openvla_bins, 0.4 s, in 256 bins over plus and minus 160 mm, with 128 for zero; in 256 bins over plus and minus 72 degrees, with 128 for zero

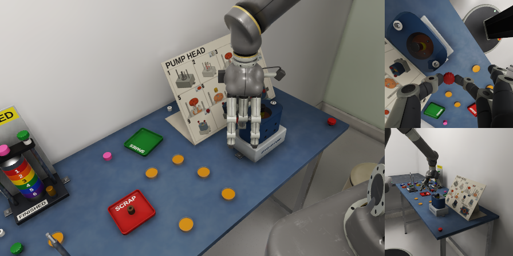R 139 -29 795, 6 76 65, -8 66 -75, 22, tips 0 -24 175, 30 97 175, 0 21 177, -30 101 174. Base. Camera 703, -7 -73 -68

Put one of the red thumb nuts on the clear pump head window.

148 105 136 128 127 127 11 128 128 128 128 127 128 128 128 128 128 124 129 128 128 128
